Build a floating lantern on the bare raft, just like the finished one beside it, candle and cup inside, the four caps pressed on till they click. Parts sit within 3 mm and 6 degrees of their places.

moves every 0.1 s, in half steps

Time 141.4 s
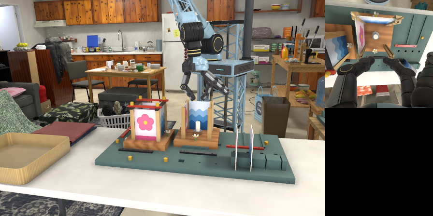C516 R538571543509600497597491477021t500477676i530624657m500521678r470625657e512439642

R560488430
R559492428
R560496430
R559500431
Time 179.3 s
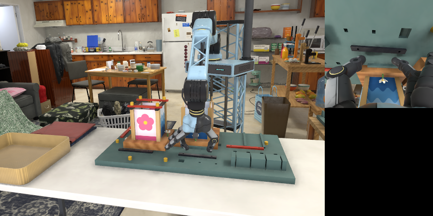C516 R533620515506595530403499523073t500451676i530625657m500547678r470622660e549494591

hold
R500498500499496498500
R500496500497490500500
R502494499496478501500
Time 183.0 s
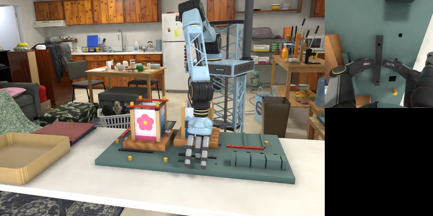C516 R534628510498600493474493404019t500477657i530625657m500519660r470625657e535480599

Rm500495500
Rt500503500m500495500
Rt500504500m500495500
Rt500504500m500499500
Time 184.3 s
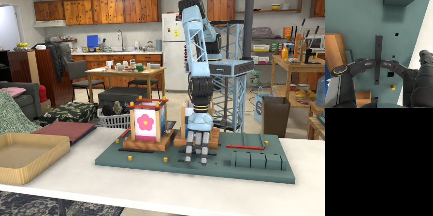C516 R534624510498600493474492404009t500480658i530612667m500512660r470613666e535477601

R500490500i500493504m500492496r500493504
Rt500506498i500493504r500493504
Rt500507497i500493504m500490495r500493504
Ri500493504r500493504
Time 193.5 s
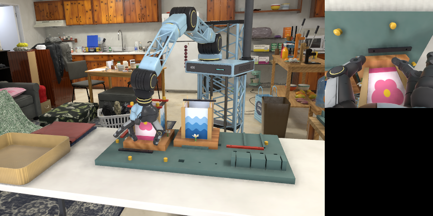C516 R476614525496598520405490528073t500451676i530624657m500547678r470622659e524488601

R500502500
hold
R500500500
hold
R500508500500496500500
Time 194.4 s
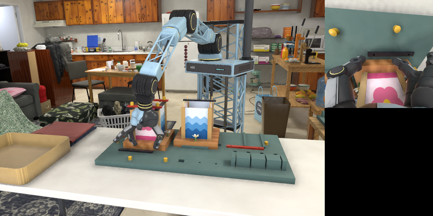C516 R476620525494598520403490522073t500451676i530624657m500547678r470622659e524492600

R500516500
R496506501
R492502503
R486500505
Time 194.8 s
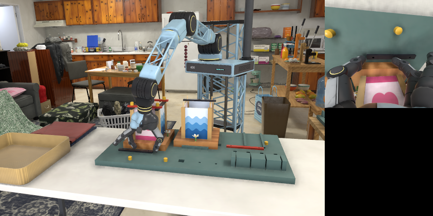C516 R475622525494598520403490522073t500451676i530624657m500547678r470622659e523493599

R479500505
R472500505
R464500509
R458498510
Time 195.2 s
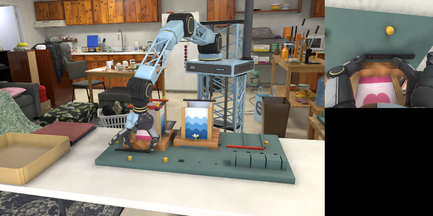C516 R471622526494598520403490521073t500451676i530624657m500547678r470622659e520495600

R454500511
R458500510
R464500509
R470500507
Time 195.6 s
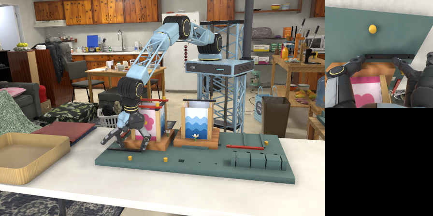C516 R461622528494598520403490522073t500451676i530624657m500547678r470622659e516498602

R476500505
R484500504
R488498504
R494496502
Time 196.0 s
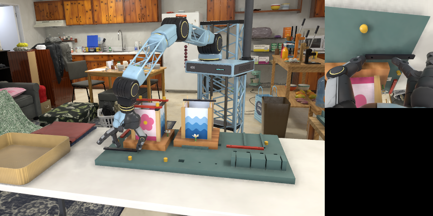C516 R457622529494598520403490522073t500451676i530624657m500547678r470622659e514500603

R502492499
R504484499
R503476500
R500476500
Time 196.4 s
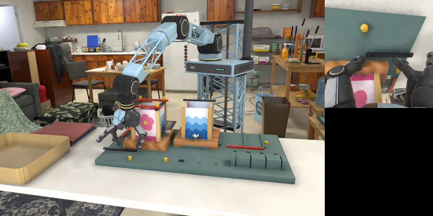C516 R457619529494598519403490522073t500451676i530624657m500547678r470622659e514497603

R500482500
R500488500
hold
hold
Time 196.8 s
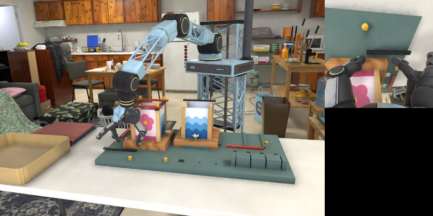C516 R457616529494598519403490522073t500451676i530624657m500547678r470622659e514495604

hold
R500484500t500502497m500497496r500502498
R500466500t500506492m500494491
R500448500t500509487m500491486
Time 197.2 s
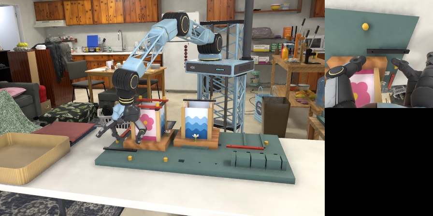C516 R457612529494598519403490522066t500453673i530624657m500543674r470622660e515493604

R501438502500498500500t500510484m500490486
R498426501500496500500t500510488m500490491
R497420502499492498500t500507493m500490496
R491416501497478500500t500505498m500491499
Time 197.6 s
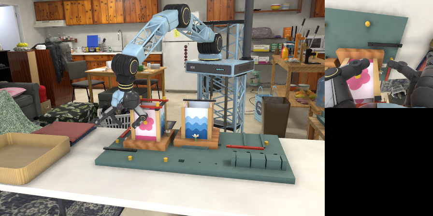C516 R457597529493598518402490518041t500466658i530624657m500530660r470621660e516482607

R488414504497464500500t500503500m500495500e496436532
R483418507494450499500t500503501m500497500
R477426506493440497500t500501503m500499500
R476436508495436496500t500504501r500504496
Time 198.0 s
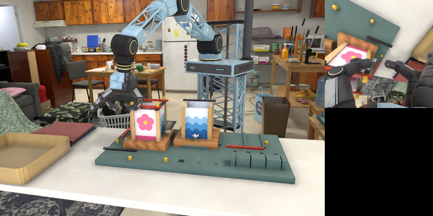C516 R453581530489599512401490489033t500469657i530624657m500525660r470621660e515467615

R477448506495434496500
R476464508494432495500r500505496
R476478508493434493500
R473500507495434494500r500503497
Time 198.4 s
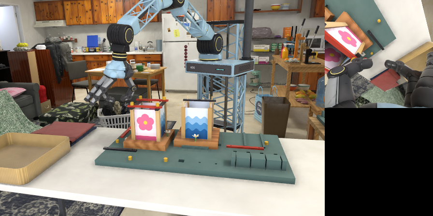C516 R448571532489599500423491437029t500472658i530624657m500525660r470624657e509460625

R475522506495434494500
R476546505497438492500
R477562506497444492500
R482578503498456494500
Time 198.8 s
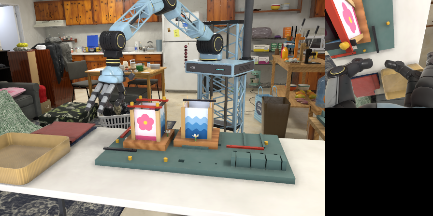C516 R443578533494600495456493411029t500473658i530624657m500525660r470625657e498466630

R488590504499468496500
R494596502499482498500
R497598502497492500500e476554490
R500594503e482552488
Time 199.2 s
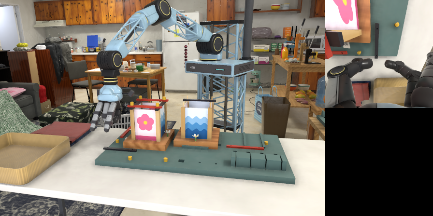C516 R441600533498600493476493403029t500473658i530624657m500525660r470625657e491478628

R498586501e486550488
R502574499e491544487
R503560500e495536489
R500538500e497524492
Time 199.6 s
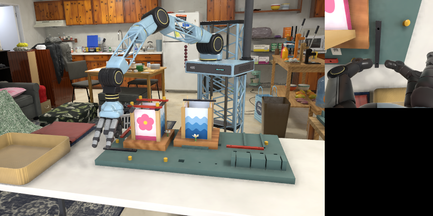C516 R441617533498600493476493403029t500473658i530624657m500525660r470625657e489489625

R498518501e496512495
Re499502498
R500502500
hold
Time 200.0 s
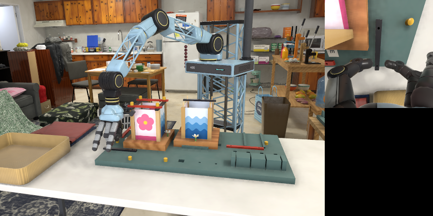C516 R441619533498600493476492403029t500473658i530624657m500525660r470625657e489490625

hold
R501506502
R501514502
R500526500
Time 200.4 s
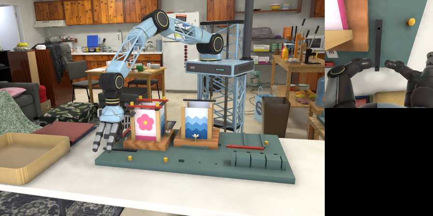C516 R441621533498600492476492403029t500473658i530624657m500525660r470625657e489491625

R500532500501498502500
R501530502
R501524502500500500500
R500514500
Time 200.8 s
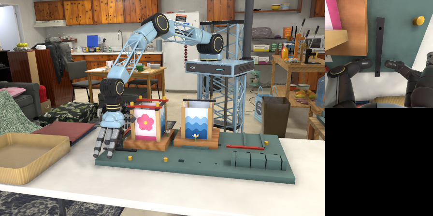C516 R441627533498600493477493403029t500473658i530624657m500525660r470625657e489495623

R500506500
hold
Rt500501500m500498500
Rt500505500m500495500
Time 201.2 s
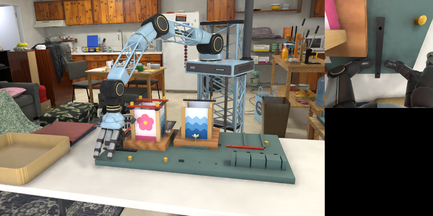C516 R441628533498600493477493403028t500473658i530624657m500525660r470625657e489496623

Rm500495500
Rm500495500
Rt500503500m500495500
Rt500503500m500495500
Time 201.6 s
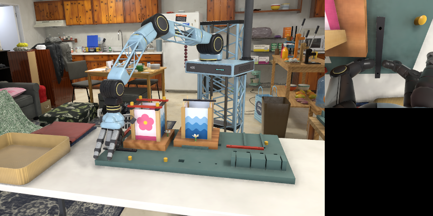C516 R441628533498600493477493403017t500478658i530624657m500518660r470625657e489496623

Rt500503500m500495500
Rt500504500m500495500
Rt500504500m500495500
Rt500500499m500498499r500499501
Rt500502498i500497503m500495497r500496504
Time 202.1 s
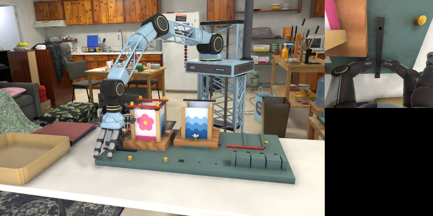C516 R441628533498600493477493403011t500480658i530624657m500514661r470625657e489496623

R500502500i500495504r500493506
R500500500t500504498i500494505m500494497r500493506
R500494500i500493506m500495498
R500486500i500494504r500495504
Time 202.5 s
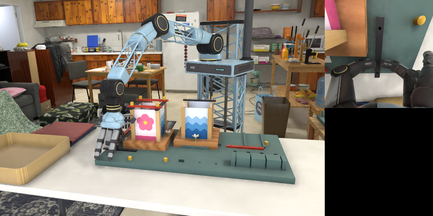C516 R441627533498600493477493403009t500481658i530618663m500513660r470618663e489496623

R500478500i500493505
R500470500t500504498i500493505m500494497r500496503
R500476500i500495504m500493497r500496502
R500486500t500505498i500493504m500492496r500496503
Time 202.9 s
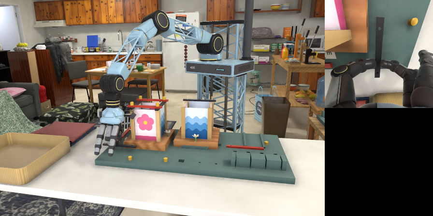C516 R441622533498600493477492403009t500481658i530610668m500513660r470612667e489492624

R500494500i500493504r500494504
Rt500506497i500492504m500491495r500492505
Rt500507497i500493504m500490495r500494504
Ri500493504r500494503
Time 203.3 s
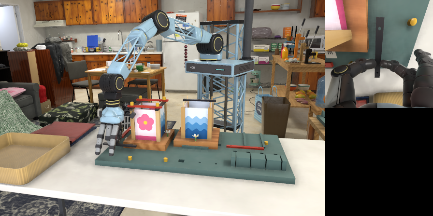C516 R441622533498600493477493403009t500481658i530602672m500513660r470605671e489491624

R500496500i500494503r500495503
R500480500
R500458500i500497501r500496502
R500436500
